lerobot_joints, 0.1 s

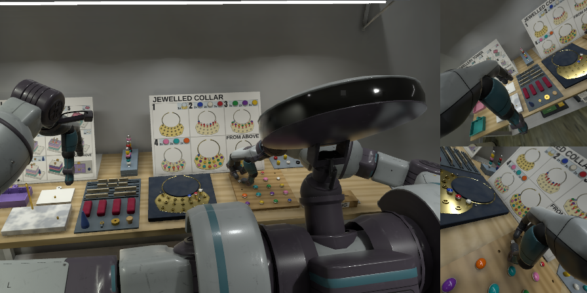R joints 105 38 -73 104 53 -62 35, 809 -18 14, 6 4 -100, 85 52 7, 4, tips 24 40 133, 26 76 136, 9 54 93. L joints 97 94 -41 120 85 -74 29, 603 495 251, 0 0 -100, -100 0 0, 119, tips 21 14 152, 30 -130 154, 6 -130 154. Torso joints 284. Base. Camera -352 283 795, 87 -17 -47, -18 -98 2
{"right_j1.pos": 105.1, "right_j2.pos": 37.9, "right_j3.pos": -73.0, "right_j4.pos": 103.8, "right_j5.pos": 52.8, "right_j6.pos": -62.4, "right_j7.pos": 34.8, "right_grip.pos": 3, "right_thumb_x.pos": 24.0, "right_thumb_y.pos": 40.5, "right_thumb_z.pos": 133.2, "right_index_x.pos": 26.4, "right_index_y.pos": 76.0, "right_index_z.pos": 135.6, "right_middle_x.pos": 8.7, "right_middle_y.pos": 54.0, "right_middle_z.pos": 92.9, "left_j1.pos": 97.0, "left_j2.pos": 94.0, "left_j3.pos": -40.5, "left_j4.pos": 120.4, "left_j5.pos": 84.7, "left_j6.pos": -74.1, "left_j7.pos": 29.0, "left_grip.pos": 100, "left_thumb_x.pos": 21.4, "left_thumb_y.pos": 13.5, "left_thumb_z.pos": 151.9, "left_index_x.pos": 29.9, "left_index_y.pos": -129.6, "left_index_z.pos": 153.6, "left_middle_x.pos": 5.8, "left_middle_y.pos": -130.1, "left_middle_z.pos": 154.5, "t1.pos": 284.2, "forward.pos": 0.0, "left.pos": 0.0, "turn_left.pos": 0.0}

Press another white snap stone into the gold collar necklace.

{"right_j1.pos": 104.9, "right_j2.pos": 37.8, "right_j3.pos": -73.0, "right_j4.pos": 103.7, "right_j5.pos": 52.5, "right_j6.pos": -62.1, "right_j7.pos": 34.8, "right_grip.pos": 0, "right_thumb_x.pos": 24.0, "right_thumb_y.pos": 42.5, "right_thumb_z.pos": 133.2, "right_index_x.pos": 26.9, "right_index_y.pos": 71.1, "right_index_z.pos": 135.5, "right_middle_x.pos": 8.7, "right_middle_y.pos": 54.1, "right_middle_z.pos": 92.3, "left_j1.pos": 97.0, "left_j2.pos": 94.0, "left_j3.pos": -40.6, "left_j4.pos": 120.4, "left_j5.pos": 84.8, "left_j6.pos": -74.0, "left_j7.pos": 29.0, "left_grip.pos": 100, "left_thumb_x.pos": 21.4, "left_thumb_y.pos": 13.5, "left_thumb_z.pos": 151.9, "left_index_x.pos": 29.9, "left_index_y.pos": -129.6, "left_index_z.pos": 153.6, "left_middle_x.pos": 5.8, "left_middle_y.pos": -130.1, "left_middle_z.pos": 154.5, "t1.pos": 284.3, "forward.pos": 0.2, "left.pos": -0.2, "turn_left.pos": 0.0}
